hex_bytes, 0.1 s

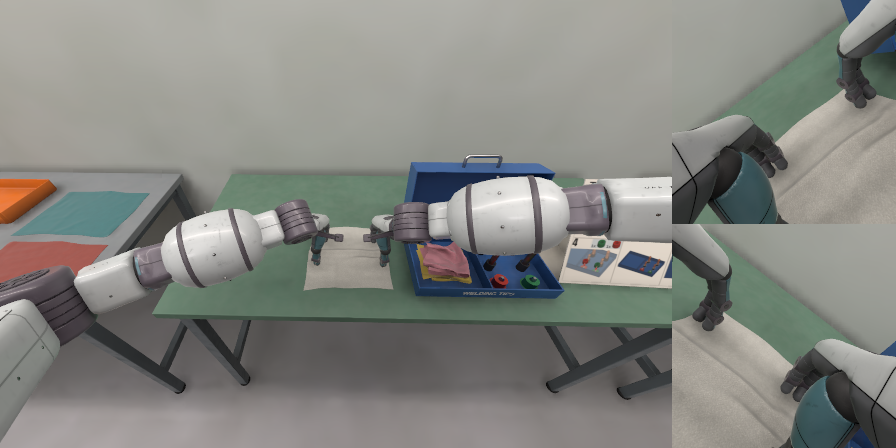R 138 613 521, 1 100 0, -10 0 99, 75, tips 21 11 154, 30 106 155, 6 105 154. L -51 612 527, 0 100 1, -15 1 -99, 74, tips 22 -11 153, 30 -105 155, 6 -105 155. Base. Head 0 44. Camera 646, 0 69 72, 100 0 0

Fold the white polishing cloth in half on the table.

8018048027FF80E7FF5E78008008008008008008008008007FF7FC8008008008005F1800800800800800800800800800800800800800800
